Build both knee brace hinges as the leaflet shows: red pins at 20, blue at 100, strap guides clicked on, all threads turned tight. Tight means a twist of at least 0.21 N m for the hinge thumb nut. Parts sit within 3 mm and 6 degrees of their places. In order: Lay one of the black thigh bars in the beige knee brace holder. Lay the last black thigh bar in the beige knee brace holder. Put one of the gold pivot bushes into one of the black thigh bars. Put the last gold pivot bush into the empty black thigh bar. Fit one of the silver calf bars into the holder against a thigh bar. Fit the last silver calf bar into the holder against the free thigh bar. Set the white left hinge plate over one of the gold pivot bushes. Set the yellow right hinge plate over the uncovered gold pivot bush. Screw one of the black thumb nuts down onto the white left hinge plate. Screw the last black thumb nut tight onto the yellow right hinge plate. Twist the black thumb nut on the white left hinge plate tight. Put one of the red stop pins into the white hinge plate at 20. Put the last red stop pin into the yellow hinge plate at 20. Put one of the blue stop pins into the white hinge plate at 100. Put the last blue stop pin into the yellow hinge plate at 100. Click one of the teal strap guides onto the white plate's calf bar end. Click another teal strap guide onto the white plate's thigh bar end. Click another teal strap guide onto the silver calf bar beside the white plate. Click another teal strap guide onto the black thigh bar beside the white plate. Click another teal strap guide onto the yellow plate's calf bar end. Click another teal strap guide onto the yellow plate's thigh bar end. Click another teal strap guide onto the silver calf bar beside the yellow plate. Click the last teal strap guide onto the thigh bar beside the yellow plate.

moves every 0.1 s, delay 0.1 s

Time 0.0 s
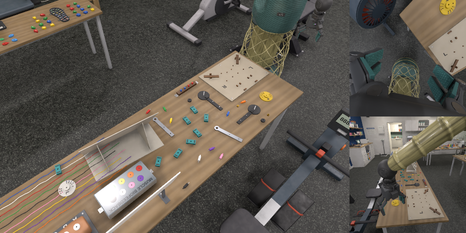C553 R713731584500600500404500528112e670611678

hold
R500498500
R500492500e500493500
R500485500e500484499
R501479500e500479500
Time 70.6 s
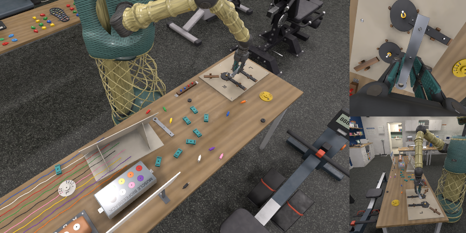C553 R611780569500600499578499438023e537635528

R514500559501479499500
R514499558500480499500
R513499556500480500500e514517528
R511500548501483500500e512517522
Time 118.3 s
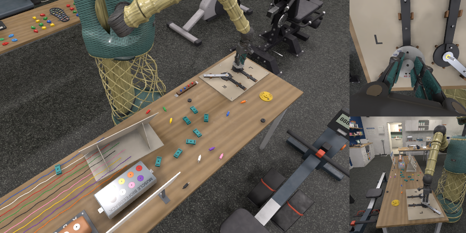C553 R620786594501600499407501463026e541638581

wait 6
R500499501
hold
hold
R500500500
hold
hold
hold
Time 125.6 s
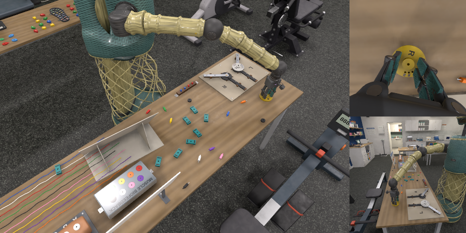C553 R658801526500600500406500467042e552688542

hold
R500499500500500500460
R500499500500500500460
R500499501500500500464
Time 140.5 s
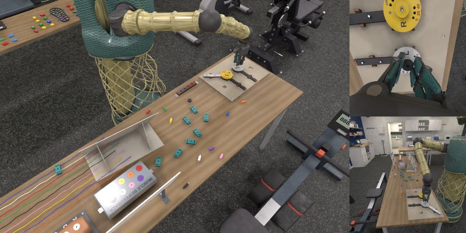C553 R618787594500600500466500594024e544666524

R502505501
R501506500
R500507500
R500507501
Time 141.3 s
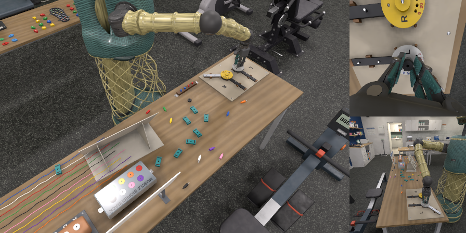C553 R620791594500600500466500594024e546668526

R500501500500544500500e501491509
R500501500500552500500
R500501500500552500500
R500501500500553500500e501486516
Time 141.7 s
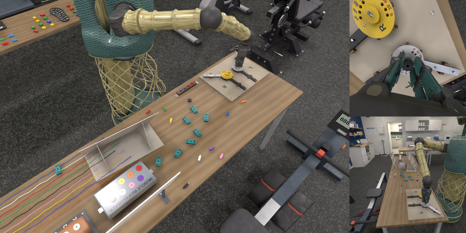C553 R620791594500600500528500596024e546665529

R500501500500554500500
R500501500499555500500e500485518
R500501500499555500500
R500501500500554500500
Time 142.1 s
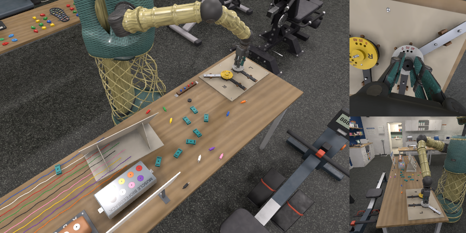C553 R620791594500600500589500545024e546658536

R500501500500555500500
R499502500499555501500
R499502500499555501500e499488525
R499502500500555501500
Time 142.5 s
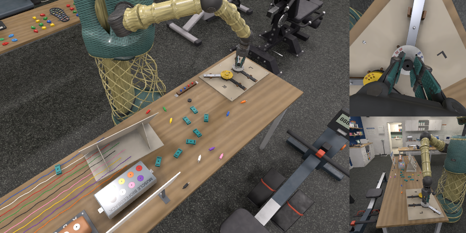C553 R620791594500600500593500464024e546651547

R499502500500554501500
R499502500499554501500
R499502500500555501500
R499502500500555501500
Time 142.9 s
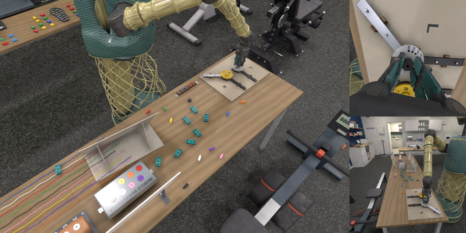C553 R620791594501600500536500407024e545645559

R499502500500555501500
R499502500500555501500e498497529
R499503500500555501500
R499503500500554501500
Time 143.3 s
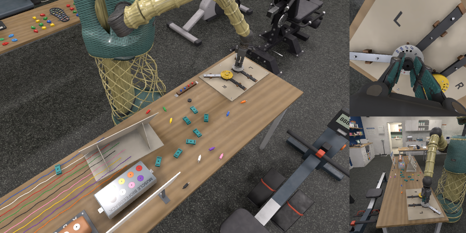C553 R620791594500600500455500411024e544642573

R500503501499554501500
R500503501499551501500
R499503501500548500500e497503525
R499503500500546500500e499503513
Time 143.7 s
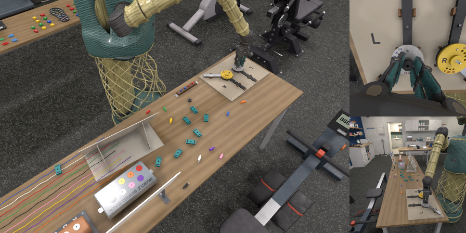C553 R620791594501600500405501470024e542642587

R499503500500546501500e501503503
R499503500500542501500e501502497
R499503500500526501500
R499503500500509501500e502503498
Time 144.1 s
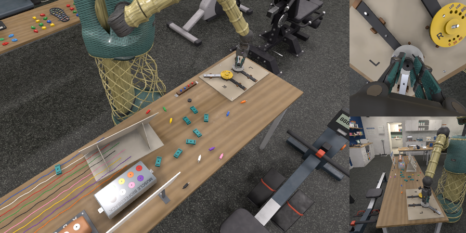C553 R620791594501600500405501533024e542642590

hold
hold
R499503500500500501510
R499503500500497501509e503502490
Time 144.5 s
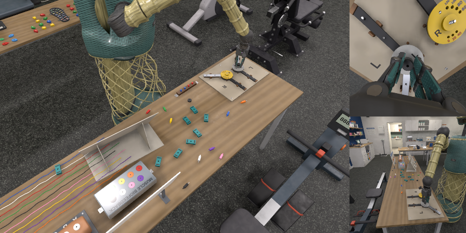C553 R620791594501600500407501537024e542642589

R499503500500480501500e505501475
R500500500500461500500
R500499500500451500500
R500499501500448500500
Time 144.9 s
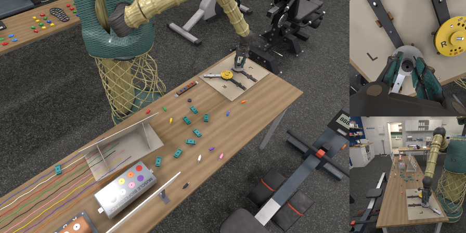C553 R620792594500600500400500498033e543642582

R500500501501447500500e505505465
R500500500501447501500
R500500500500447500500
R500499501500447500500e503508468
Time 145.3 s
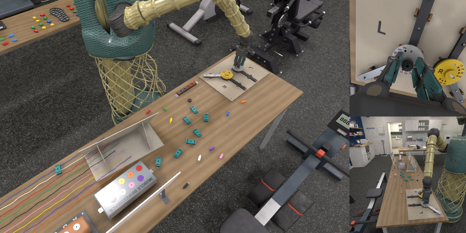C553 R620792594500600500433500426033e545644568

R499499501500447500500
R500500499501447500500
R500501500501447500500
R500500500500447500500e502514471
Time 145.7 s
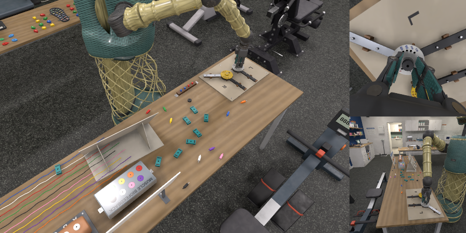C553 R620792594500600500507500400033e546648555

R500499501500447500500
R500500500500447500500
R500500500501447500500e501516476
R499500501501447500500
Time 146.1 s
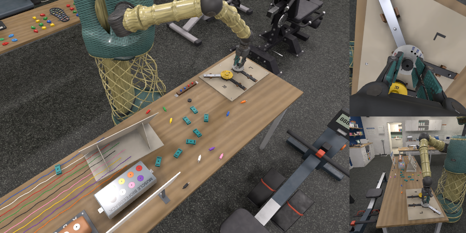C553 R620792594500600500577500437033e546653543

R500499500500447500500e500516478
R500500500500447500500
R500500500500447500500
R500501500500447500500e499516483
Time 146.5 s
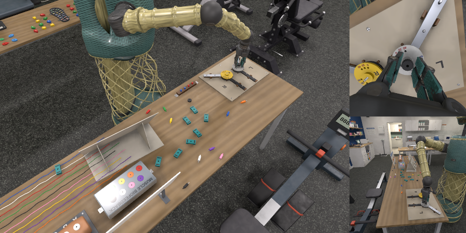C553 R620792594500600500599500513033e546661534

R500500501501447500500
R500500500501447500500
R500499500500447500500e499514487
R499500501500447500500
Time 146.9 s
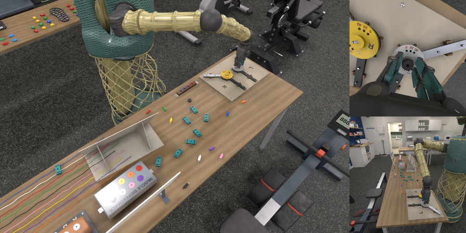C553 R620792594500600500559500581033e546667527

R500501500501448500500
R500500500501449500500e499513490
R500500500500449500500
R500500500500449499488e499511492
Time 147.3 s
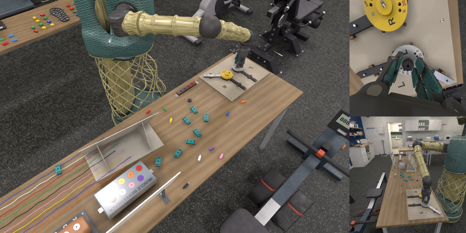C553 R620792594499600500484500599033e545673522

R500499501500462499500
R499500500500482500500
R500500500500509500500
R500500501500534500500e501494505
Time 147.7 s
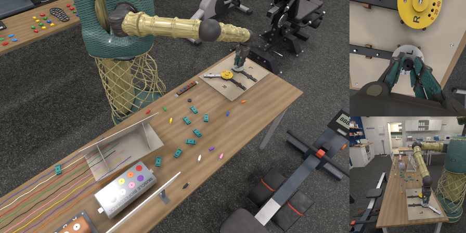C553 R620792594500600500445500583025e545676520

R500500501500548500495e502484513
R500500500500552500500e502476519
R500500500500552500500
R499501500500552500500
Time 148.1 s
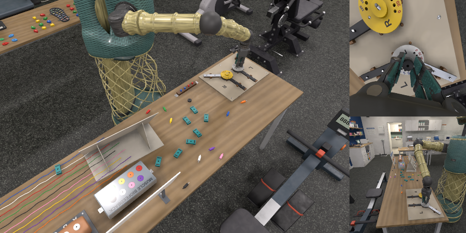C553 R620792594500600500513500599025e546669525

R499501500500553500500
R500501500500554501500e501487515
R500501501500554500500
R500501500499555500500e500486517
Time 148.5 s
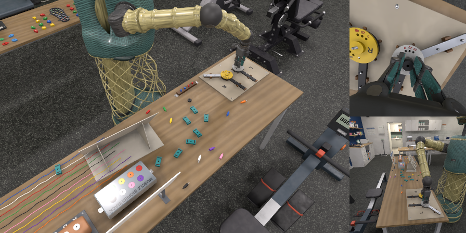C553 R620792594500600500581500559025e546662532

R500501500499555501500
R500501500500554500500
R500501500499554500500
R500501500499555501500e500486525
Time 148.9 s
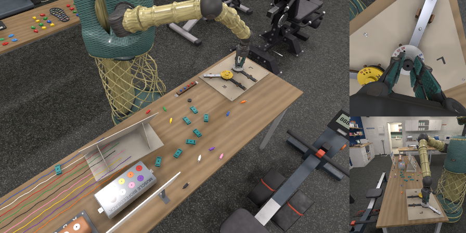C553 R620792594500600500598500480024e546655540

R500501500500555501500
R499502500500554500500
R499502500499553501500
R500502500499550501500e499492526
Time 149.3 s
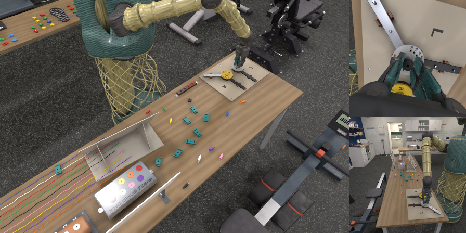C553 R620792594500600500551500414024e546648552

R500502500500547500500e499495518
R500502500500549500500
R500502500499553501500e498494528
R499502501499554501500
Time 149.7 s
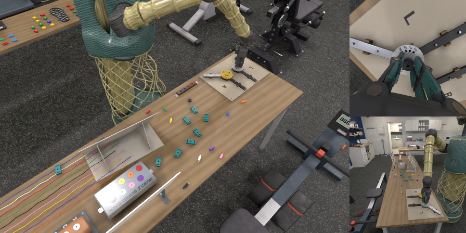C553 R620791594500600500478500402024e545645562

R499502501499554500500
R499502500499555501500
R499502500500555501500
R499502500499555501500e496500531
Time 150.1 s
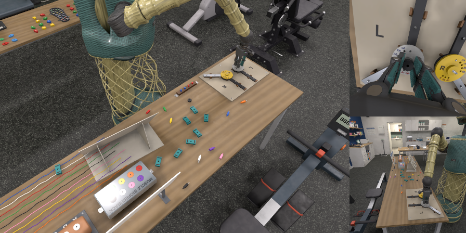C553 R620791594500600501413501451024e544642576

R499503500499554501500
R499503500500551501500
R499503501500547501500e498504517
R499502501499535501500e500503504
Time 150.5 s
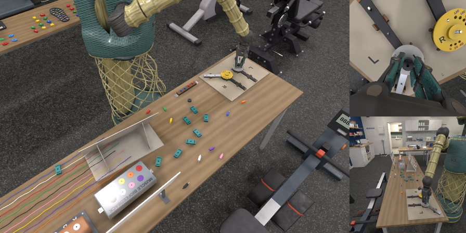C553 R620791594501600500404501527024e542642589

R499502500500517501500
hold
hold
R499502501500500501510
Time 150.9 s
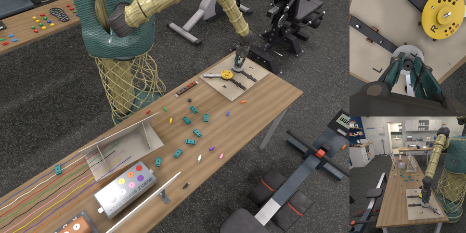C553 R620791594501600500413501550024e542642590

R499502501500498501508e503501490
R499502501500480500500e505500476
R500500500501461500500
R500500500501451501500
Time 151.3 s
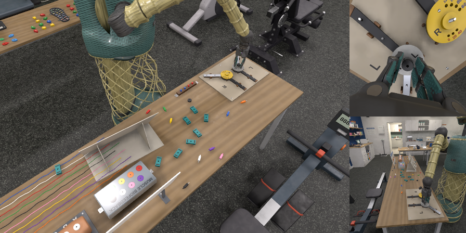C553 R620792594500600499405500531033e543642585

R500500501500448500500
R500500501500446500500e504504467
R500499500501446500500
R500499499501449500500
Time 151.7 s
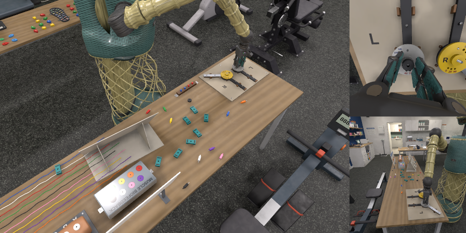C553 R620792594500600499412500453033e544643572

R499500500500452500500
R500500501500452500500
R500499501501450500500
R500500500501447500500
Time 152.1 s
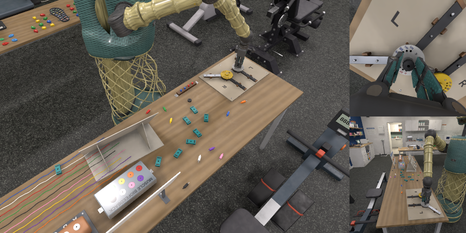C553 R620792594500600500467500405033e545646560

R500500500500446500500
R500500500500445500500
R500500501500445500500
R500500500500446500500e501516473
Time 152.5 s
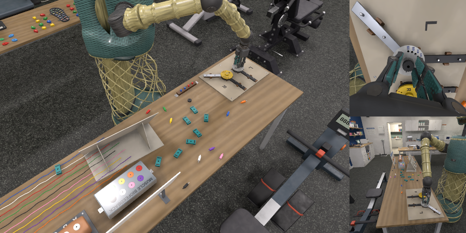C553 R620792594500600500548500412033e546651548

R500500500501446500500
R500500500501445500500
R500500500500445500500
R499500500500446500500e500516481
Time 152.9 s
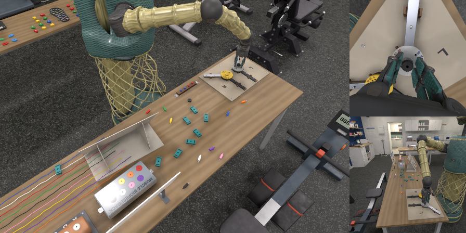C553 R620792594500600500597500476033e546658537

R500500501501446500500
R500500500501446500500e499516482
R500500500500447500500
R499500500500447499500e499514486
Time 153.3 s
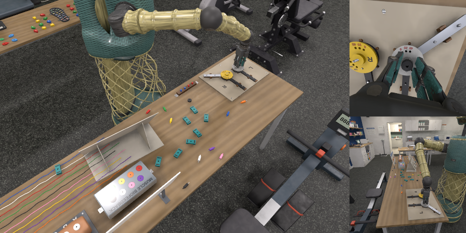C553 R620792594500600500583500555033e546665529

R500499501500448499500
R500500500500448500500e499515488
R500500500500448500500
R500500500500448500500
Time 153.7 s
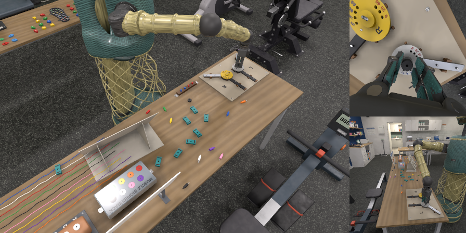C553 R620792594500600500518500598033e545671524

R500500501501448500500e498527482
R500500501500450500488e496547473
R500501498500467500500e495538478
R500500499500489500500
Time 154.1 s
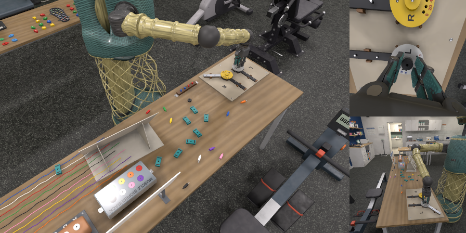C553 R620792594500600500447500585025e544683517

R500500502500517500500e503482511
R500500501500540500500e504470517
R500500500500551500495
R499500499500553500500e502488508
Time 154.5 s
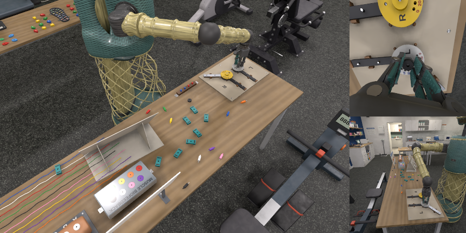C553 R620792594500600500479500598025e545679518

R499500500500552500500
R500500500500552500500e501489507
R500500500500552500500
R500500500500552500500e501488509
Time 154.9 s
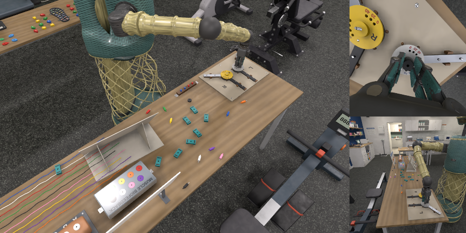C553 R620792594500600500555500583025e545674521

R500501500500552501500
R500501501500552501500e501488511
R500501501499552500500e501489511
R500501500499552500500
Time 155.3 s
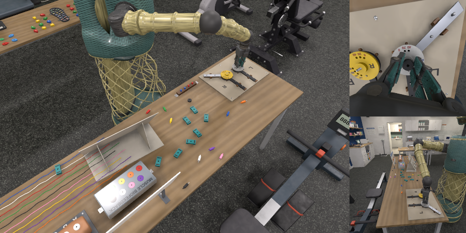C553 R620792594500600501598500519025e546668526

R500501500500553501500
R500501500500554501500e501487515
R500501501499554501500
R500501500499554501500e501486519
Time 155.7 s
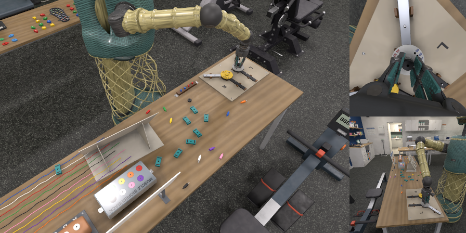C553 R620792594500600500582500442025e546662532

R500501500500555500500
R500501500500555500500e500486519
R500501500499555500500
R500501500499555500500
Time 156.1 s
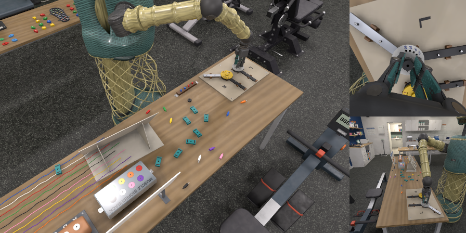C553 R620792594500600500512500401025e546656540

R500502500500555501500e499487525
R500502500499555501500e499489525
R500502499499554500500
R500502499499554500500
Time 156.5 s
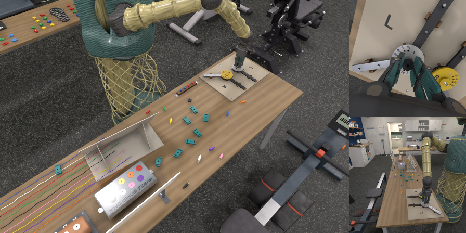C553 R620792594500600501434500425025e546649551

R500502500499555501500e498491531
R500502500499555501500
R499502500499555500500
R499502500499554500500e497495532
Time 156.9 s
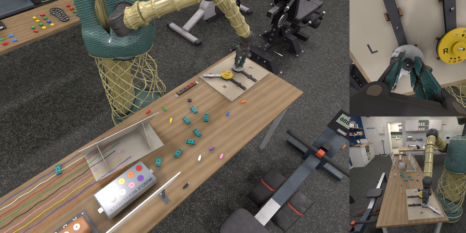C553 R620792594500600501400500498025e545645565

R499502500499546501500
R499502500500525500500
hold
hold
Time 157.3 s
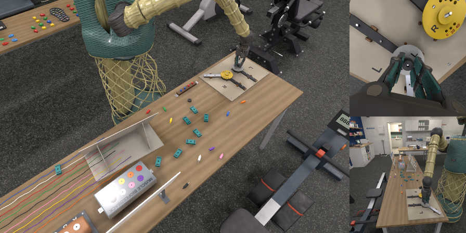C553 R620792594500600500413500549024e544642575

R499502500499500500510
R499502500499497500508
R500501501500478500500
R500499501501457500500e504505472
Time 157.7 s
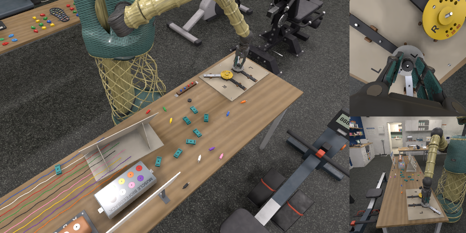C553 R620792594500600500410500544033e544643576

R500499500501447500500
R500500499500445500500e504509467
R500500501500445500500
R500499501500445500500
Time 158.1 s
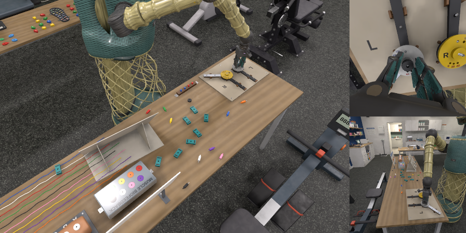C553 R620792594500600500406500467033e545645563

R500500500500446500500e503513469
R500500500501446500500
R500500500501445500500
R499500500500445500500e501515474
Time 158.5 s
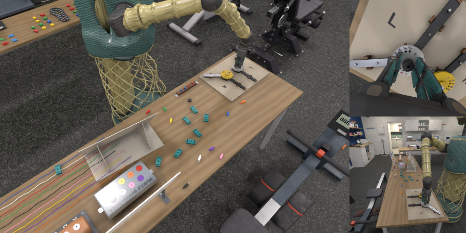C553 R620792594500600500461500408033e546650550

R500499501500446500500
R500500500500446500500
R500500500501445500500e500516477
R499500501501445500500e500518477
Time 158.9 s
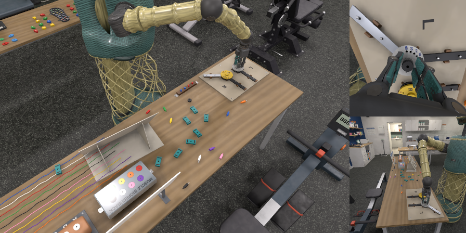C553 R620792594500600500542500409033e546657539

R500500500500446500500
R500500500500446500500e500517483
R500500501500447500500
R500500500501448500500e499515485
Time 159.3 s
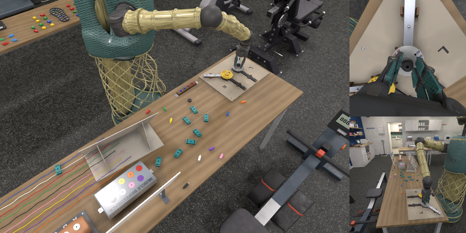C553 R620792594500600500595500470033e546664531

R500500501501448500500
R500500500500448499500e499514487
R500500500500448499500
R500500500500448500500
